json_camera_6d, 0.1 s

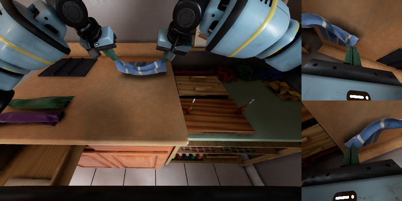R 64 -183 443, -16 18 97, -98 -15 -13, 2. L -164 -193 446, 20 18 96, -98 9 18, 1. Base. Head 0 49. Camera 1259, 0 -66 -75
{"right": {"position": [0.064, -0.183, 0.443], "rotation": [-0.122, 0.972, -0.199, -0.980, -0.150, -0.132], "gripper": 0.002}, "left": {"position": [-0.164, -0.193, 0.446], "rotation": [0.055, 0.979, -0.196, -0.979, 0.092, 0.183], "gripper": 0.001}, "base": [0.000, 0.000, 0.000], "head": [0.001, 0.848]}

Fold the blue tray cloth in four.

{"right": {"position": [0.064, -0.195, 0.410], "rotation": [-0.138, 0.980, -0.145, -0.977, -0.159, -0.142], "gripper": 0.001}, "left": {"position": [-0.166, -0.203, 0.414], "rotation": [0.072, 0.986, -0.151, -0.976, 0.101, 0.195], "gripper": 0.000}, "base": [0.000, 0.000, 0.000], "head": [0.003, 0.848]}
